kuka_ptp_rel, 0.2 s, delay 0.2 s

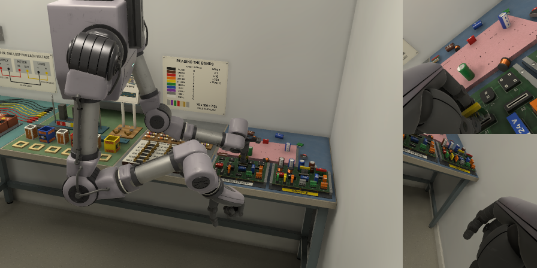R joints -14 2 128 22 -82 -31, 369 -215 156, 1 0 -100, 82 58 1, 27, tips 15 18 124, 23 75 126, 5 43 74, -11 40 66, -27 37 59. L joints 12 -2 66 -42 -71 88, 494 360 40, 3 3 -100, -24 -97 -4, 3, tips 15 -38 124, 21 -56 126, 5 -56 125, -12 -43 56, -28 -40 51. Torso joints 608. Base. Camera 277 -1120 844, 2 91 -42, 100 -1 3

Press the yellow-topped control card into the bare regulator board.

R: GRIP(26.5)
L: PTP_REL {A1 0.02, A2 0.17, A3 -0.41, A4 0.08, A5 0.33, A6 0.22}
L: GRIP(0.0)
